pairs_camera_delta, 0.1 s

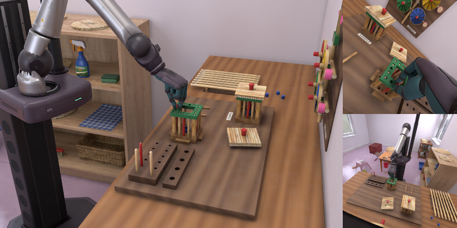R 20 -36 1277, 5 90 44, 97 5 -22, 0, tips 15 37 124, 16 57 126, 7 45 65, -10 42 57, -22 41 52. Base. Camera 684, 0 -89 -45

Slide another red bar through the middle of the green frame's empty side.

position x=+0 y=+1 z=+1 rotation rx=-0.1 ry=+0.1 rz=+0.0 grip=+3 thumb thumb_x=+0 thumb_y=-4 thumb_z=+0 index index_x=+0 index_y=+4 index_z=+0 middle middle_x=+0 middle_y=+0 middle_z=+0 ring ring_x=+0 ring_y=-1 ring_z=+1 little little_x=+0 little_y=+0 little_z=+0 | base forward=+0 left=+0 turn_left=+0.0
